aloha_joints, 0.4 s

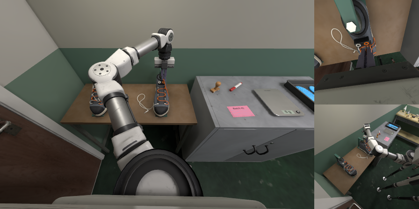R joints -36 103 88 77 72 102 -43, 798 -32 196, -16 0 -99, 1 -100 0, 4. Torso joints 615. Base. Camera 246 1 602, 63 1 -77, 1 -100 0
[-0.637, 1.795, 1.530, 1.347, 1.249, 1.778, -0.750, 0.04, 0.615, 0.000, 0.000, 0.000]

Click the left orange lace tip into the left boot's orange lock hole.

[-0.626, 1.780, 1.542, 1.330, 1.261, 1.767, -0.738, 0.00, 0.615, 0.000, 0.000, 0.000]
